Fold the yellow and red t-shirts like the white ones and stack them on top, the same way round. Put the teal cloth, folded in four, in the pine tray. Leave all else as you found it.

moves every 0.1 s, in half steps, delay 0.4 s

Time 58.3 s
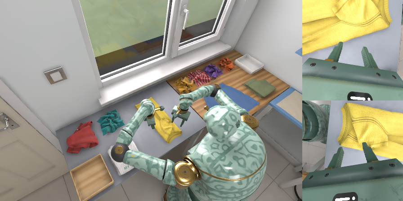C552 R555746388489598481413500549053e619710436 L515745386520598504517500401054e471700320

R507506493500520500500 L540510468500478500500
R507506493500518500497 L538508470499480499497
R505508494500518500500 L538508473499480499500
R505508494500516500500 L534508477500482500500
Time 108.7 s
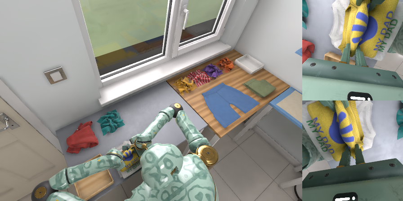C552 R484747341473595512448475582013e546704388 L463746327497595530557526422014e402692274

R499480501 L497480503497500497500
R497476503497500497500 L499478501497500497500
R499472501 L499472501497500497500
R500470500497500497500 L499468501497498497500
R501466499497500497500 L500466500497500497500
R503464497497500497500 L500464497497500497500
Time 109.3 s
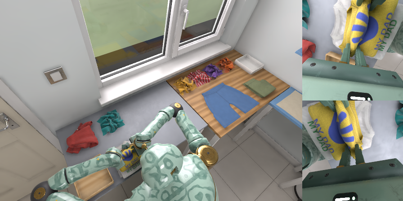C552 R483745341473596511449476582013e546703388 L463744327499596529558524422014e402691274

R505462491497500497500 L504462493497500497500
R509460487 L509460487496500499500
R512468484497500497500 L510468483496500499500
R515478481 L512476481
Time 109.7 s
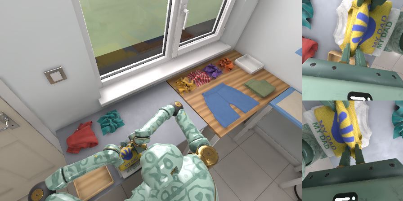C552 R483739341475597509448479583013e546699388 L463738328501596527558521421014e402687273

R515490478 L513488480499500499500
R515496478 L516494477
R513498480 L515498478
R513498482 L512500481
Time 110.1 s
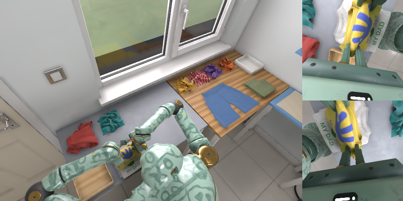C552 R485731339477597507447482583013e545695387 L464730325502597524558518421014e403681272

L508500488
R504500496
hold
hold
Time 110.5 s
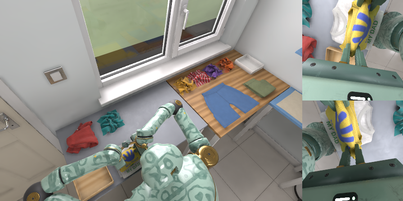C552 R487730335477597506447482583013e543694386 L467729321503597524558517421014e403678271

hold
R500498500
R501498499 L500498497
R504498493499498499500 L503498494499500499500
R507500490 L507500490497502497500
R508502488497498497500 L508502488496502499500
R509502490494500497500 L508502488496500499500
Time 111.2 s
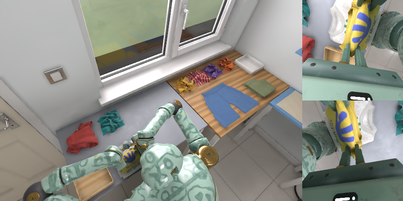C552 R488730334478597506447483583013e543694386 L468729320503597523558517421014e403678271

R509504490494500497500 L508504488494500497500
R507506490496498496500 L508506488494502497500
R505508491496498496500 L504510493496502496500
R503514497 L501514496
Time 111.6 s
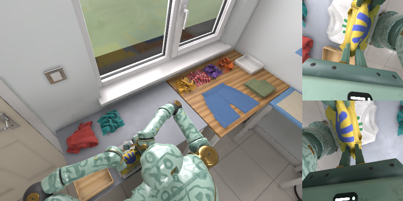C552 R489730332479598505446484583013e542695386 L469729318504598522558515420014e403678271

R501522501 L500520500499500499500
R497522506 L497522506
R491516513501500501500 L491516513501500501500
R487510518503500503500 L487510518503500503500
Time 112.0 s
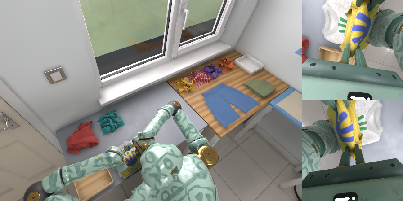C552 R491731330481598501445489583013e542697386 L470731316507598518558511419014e403679271

R487508520503500503500 L485508519504498504500
R487508520504500504500 L487508520504498504500
R488510519506502503500 L488510519506500505500
R490512517507502504500 L489512515507500504500
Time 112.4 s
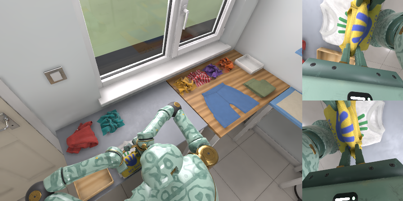C552 R490736332481598500445489583013e543700387 L469735318507598518557510419014e403682272

R491512513507502504500 L491514513507498504500
R492512512506502505500 L491514513506498503500
R492514512504500504500 L492514512504500504500
R492514512504500504500 L493514510504500504500
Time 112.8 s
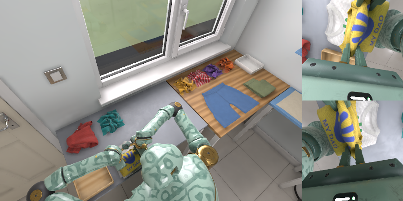C552 R487738336479598503446485583013e544700387 L466737322504598521558515420014e402684273

R493514510506502503500 L493514510504498504500
R495516509 L495516509506498503500
R496516507503500503500 L496516507
R497514506503500503500 L496514504503500503500
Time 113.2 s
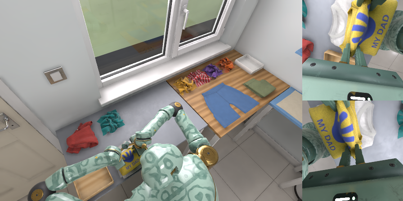C552 R485741339476597507447480582013e545701388 L464740325502597525558519421014e402687273

R499514501 L497514503
R500514500 L500514500
R500514500 L500512500
R500510500 L501508499
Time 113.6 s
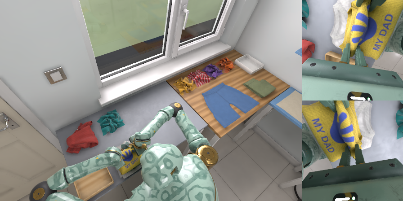C552 R483744341475596510447478582013e546703388 L463744327500596527558522422014e402690274

hold
hold
hold
R500502503500500500511 L497504503501500499510
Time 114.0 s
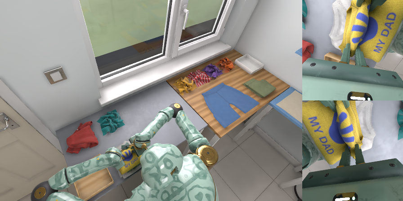C552 R483748341474596511448477582013e546705388 L463747327499596528558523422014e402692274

R499502507501500501521 L495504506503498500520
R496502510 L495502506
R496498510500502500510 L495498506500500500510
R495496509499500499500 L493498507
R495496509497500497510 L493498510497500497510
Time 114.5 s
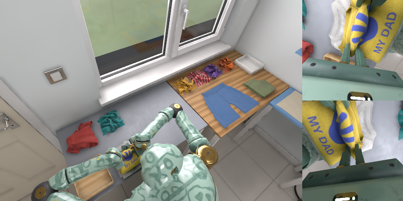C552 R483748341474596511448476582024e546705388 L463747328499596528558524422024e401693274

R493498510497500497500 L493498510496500499500
R493498510496500499510 L495498509494502497510
R495498509494498497500 L495498509496502496500
R496498507493498496500 L495498509494500495500
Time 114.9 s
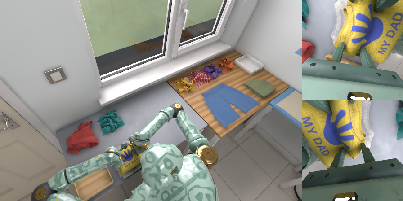C552 R482748344474596511448477582044e547705388 L461747329499596529558524422044e401694273

R496498504
R499500501499500499500 L499500501
hold
hold
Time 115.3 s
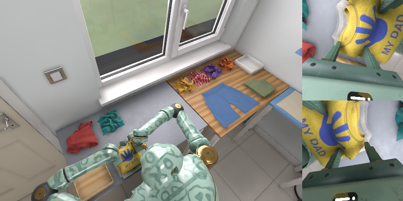C552 R481748346476597508447480583064e548706388 L460747331502597525558519421064e401694273

R500498500
R500492500 L500492500500502500500
R500480500499500499500 L501480501497502500500
R499466499 L501466501
R500454497497498497500 L501456501496500499500
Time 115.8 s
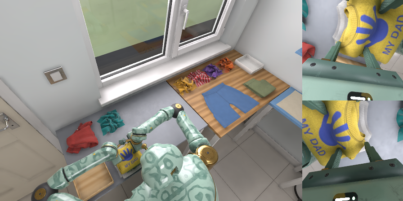C552 R480748346477597505447483583064e548706388 L459747332503597523559517421064e401694273

R503450494496498496479 L503450497494502497479
R505450488496498496500 L507448490494502497500
R508456485496500496466 L509454487496500496468
R512464484496500499500 L512464484497500497500
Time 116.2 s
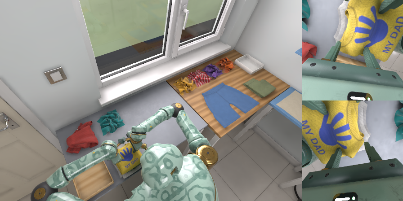C552 R480744347478597505446484583064e547704388 L459743332503597522558516420064e401691274

R509476487 L509476487
R505490494499500499500
L501498499499500499500
hold
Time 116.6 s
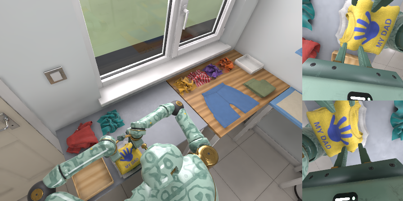C552 R481734345481598502445488583030e546697388 L460733331506598519558512419031e402684273

hold
L501498499 B496500500
B483500500
B468500500
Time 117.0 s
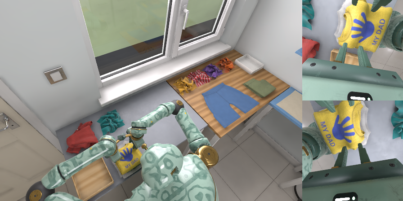C552 R482731343481598500445490583030e546696388 L461731329507598518558511419031e403682272

B456500501
B452500501
B457500501
B468500501
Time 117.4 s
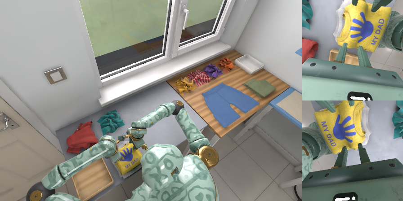C552 R483732342482598499445490583030e547696385 L462731328507598517558510419031e404682270

B485500500
hold
hold
hold
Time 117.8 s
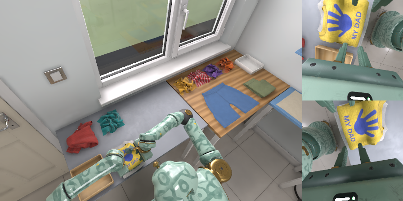C552 R494731325481598500445489583030e557696370 L473730311507598518558511419031e414682255

hold
hold
hold
hold
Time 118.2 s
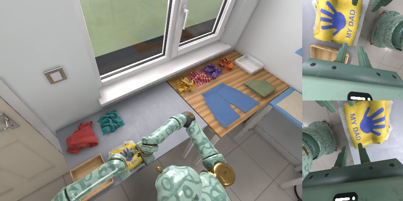C552 R495732323482598500445490583030e559696367 L475731309507598517558510419031e417682251

hold
R504504493501500501497 L505504494500500500497
R508508488501500501492 L508508488501500501492
R511512485501500501500 L512512484
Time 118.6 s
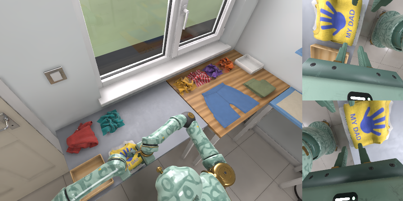C552 R496732322481598500445490583030e559696367 L475731308507598517558510419031e417682251

R512516484501500501495 L513514480503500503495
R513520480503502503500 L515520478503500503500
R515524478503502503493 L516524477504498501493
R513526480504500501500 L517526478504498501500
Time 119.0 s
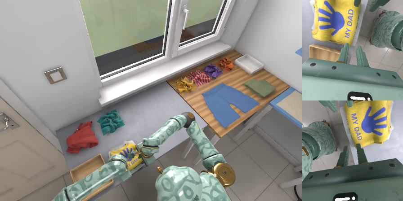C552 R496732321481598501445489583022e559697367 L476732307507598518558511419023e416682251

R512530481504500501497 L515530481503500503497
R508534485504500504500 L511534485503500503500
R505538491 L507536490503500503500
R504544496501500501500 L504544493
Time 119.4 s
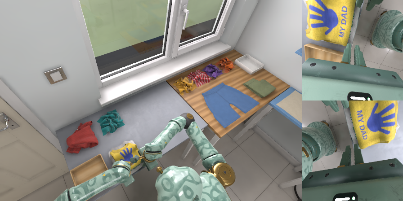C552 R499737317479598502446486583010e559699367 L479736303505598520558514420011e416684251

R501552499 L503552497
R500558500 L501558499
R500558500 L501558499
R500548500 L501548499
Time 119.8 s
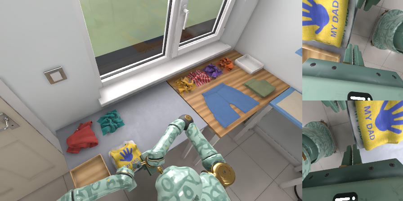C552 R501744315478597505446483583005e558704366 L481743300503597523558517420005e416687253

R500534500 L500536497
R500518500 L500518500
R499506501 L499506501
R497498506 L496498504
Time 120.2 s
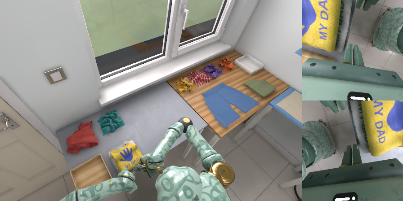C552 R501756315478597505446483583005e559711366 L481755300503597522558517420005e416696255

R495498509 L493498507
R492498512 L493498510
R491498513 L494500513
R491498513 L492500515
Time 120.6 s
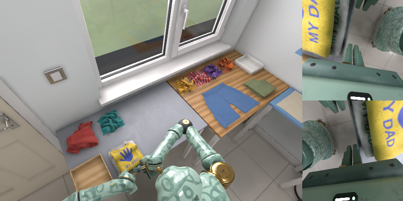C552 R501761315478597505446483583005e560714366 L481760300503597523558517420005e416700255

R491498513 L489498515
R491500516 L489498515
R491500516 L491498513
R491500513 L494500513
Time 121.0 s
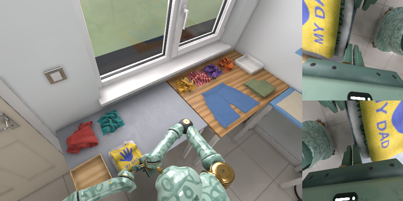C552 R499761317478597505446483583005e561714366 L480760302503597523558517420005e415700254

R491498510 L494500513
R493498510 L493498510
R495500509 L495498509
hold
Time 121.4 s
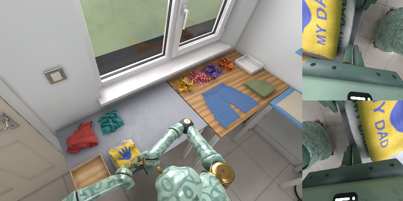C552 R497761320478597505446483583005e562714367 L478760305503597522558517420005e415700254

hold
hold
hold
hold
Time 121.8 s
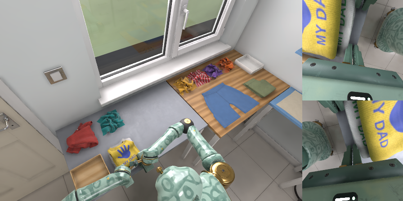C552 R495760322478597505446483583005e562714367 L476760308503597523558517420005e415701254

R504500496 L503498494
R505498491 L505496491
R509494487 L508492488
R509490487 L509490487503500500500
R508484488500502500500 L508486488
R505480491500502500503 L505480491500500500503
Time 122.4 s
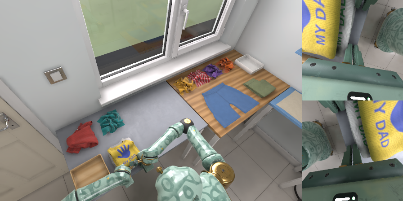C552 R496761322478597505446483583005e562714367 L476760307503597523558517420005e415701254

R503466494 L501466496
R501452499500500500504 L500452497500500500504
R501442499 L499440499
R500440500500500500508 L499438501500500500508
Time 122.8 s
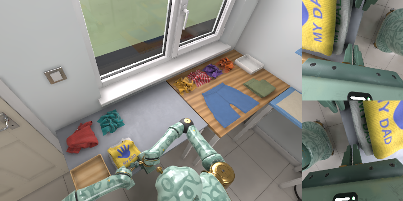C552 R497758320478597506447483583005e561713367 L478757305503597524558518421005e415699253

R499452501 L496452504
R496468507500500500515 L495470509499500499515
R487480520 L485482519
R478488534499498499515 L478488534500500500515
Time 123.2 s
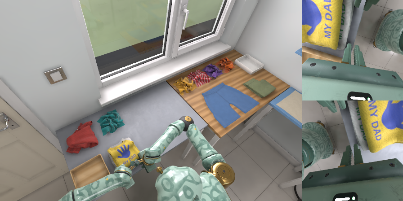C552 R497748320477597506447483583017e560707367 L478747305503597524558518421017e415692253

R471492544 L471492541500500500500
R470494545499500499513 L472494542499500499513
R475496537 L478496534
R484498523 L484498523
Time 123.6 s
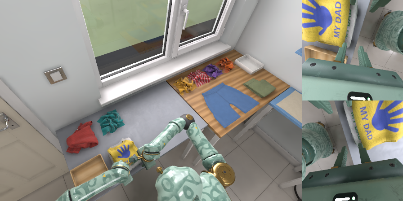C552 R495742323477597506447483583045e560702367 L475741308503597523558517420045e415688252

R493502510 L492502512
R497508503 L497506503
R500514500 L501514499
R501518499 L501520499
